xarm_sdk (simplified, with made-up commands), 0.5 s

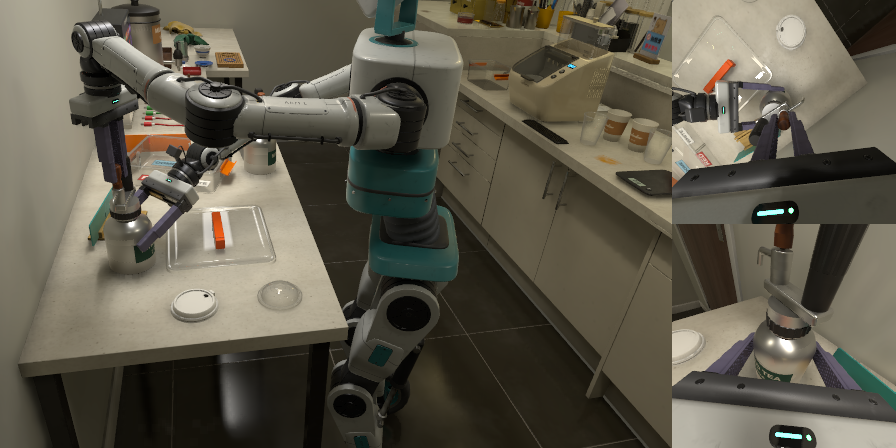R 598 193 874, 42 79 -45, 88 -48 0, 99. L 590 219 1037, 0 0 -100, 23 97 0, 20. Base. Camera 73 1150 1521, 6 -86 -50, -99 -11 7
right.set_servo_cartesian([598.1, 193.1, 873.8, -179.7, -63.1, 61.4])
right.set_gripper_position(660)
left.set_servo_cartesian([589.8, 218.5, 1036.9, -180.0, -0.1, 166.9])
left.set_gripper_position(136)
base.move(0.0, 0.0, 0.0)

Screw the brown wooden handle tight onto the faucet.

right.set_servo_cartesian([598.5, 193.4, 874.0, -179.8, -63.0, 61.4])
right.set_gripper_position(594)
left.set_servo_cartesian([589.0, 218.8, 1036.0, -179.9, -0.1, 167.0])
left.set_gripper_position(211)
base.move(-0.2, 0.0, 0.0)
